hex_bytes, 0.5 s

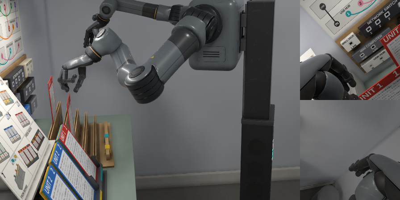R -295 332 2141, 0 100 0, -75 0 66, 96, tips 17 -13 122, 29 106 123, 6 107 125, -18 107 121. L -298 380 1488, -20 98 -3, 97 20 11, 14, tips 17 -31 124, 25 -62 125, 6 -62 124, -13 -40 66. Base. Camera 689, -1 28 96, 100 4 0

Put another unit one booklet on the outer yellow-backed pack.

8008008008008008000008008008008008008008008008008008008009FD7E090C8947F97F3D9B800800800800800800800800800800800800800800800
